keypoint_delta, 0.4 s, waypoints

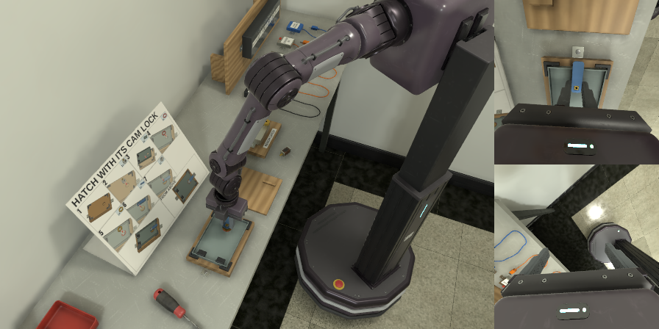R 602 988 1489, 0 100 0, 60 0 -80, 110. L -52 1119 689, 0 100 -1, 91 0 -42, 19. Base. Camera 2025, 0 78 63, 100 -1 0

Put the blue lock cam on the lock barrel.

R499500500 L500500500514499494486499507 B500500500
